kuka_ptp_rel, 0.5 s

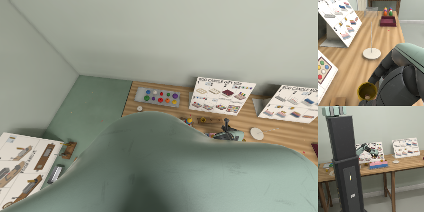R joints 88 -4 117 4 -65 45, 157 -522 959, 50 -30 -81, -51 -86 0, 20, tips 19 28 149, 20 81 150, 9 54 76, -13 52 67. Torso joints 725. Base. Camera 90 -15 1684, 43 -10 -90, -23 -97 0

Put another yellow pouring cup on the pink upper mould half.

PTP_REL {A1 -5.50, A2 -0.36, A3 2.02, A4 -20.12, A5 -4.34, A6 24.08}
GRIP(5.2)
